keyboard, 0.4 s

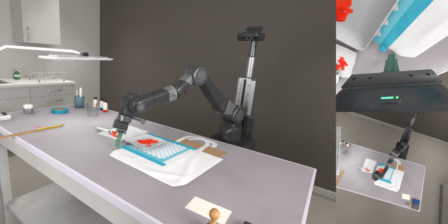R -217 421 1036, -25 97 -3, 12 0 -99, 0. Camera 450, 2 23 97, 100 -7 0

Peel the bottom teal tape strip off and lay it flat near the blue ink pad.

> a1 s5 q1 j2
